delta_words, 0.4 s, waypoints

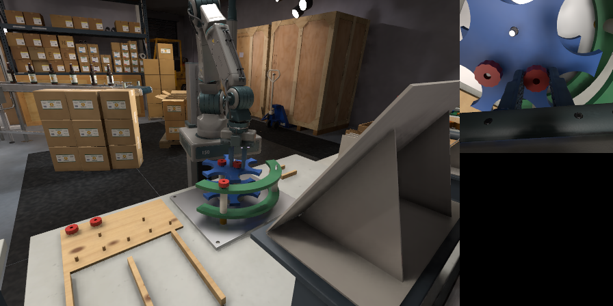R 32 319 729, 0 100 0, 97 0 -24, 31. Base. Camera 470, 1 36 93, 100 -2 0

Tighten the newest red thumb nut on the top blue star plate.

R right 1 cw 58 close 31 B500500500
